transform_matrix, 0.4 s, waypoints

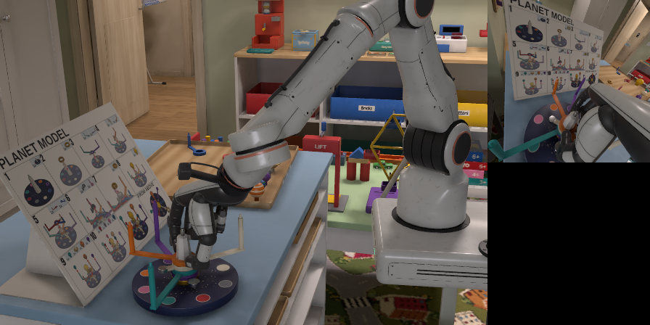R 542 358 55, 21 15 -97, 59 -81 0, 20, tips 24 38 155, 25 94 156, 9 64 89, -14 61 80, -31 59 72. Base. Camera 268 1311 590, 16 -93 -33, -99 -16 -2
matrix: 0.778 0.592 0.208 0.542 0.572 -0.806 0.153 0.358 0.258 0.000 -0.966 0.055; gripper: 0.020; thumb: 0.024 0.038 0.155; index: 0.025 0.094 0.156; middle: 0.009 0.064 0.089; ring: -0.014 0.061 0.080; little: -0.031 0.059 0.072
base: 0.000 0.000 0.000

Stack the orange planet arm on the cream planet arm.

matrix: 0.779 0.592 0.208 0.542 0.572 -0.806 0.154 0.358 0.258 -0.001 -0.966 0.056; gripper: 0.021; thumb: 0.024 0.037 0.155; index: 0.024 0.096 0.156; middle: 0.009 0.063 0.090; ring: -0.014 0.062 0.079; little: -0.030 0.059 0.073
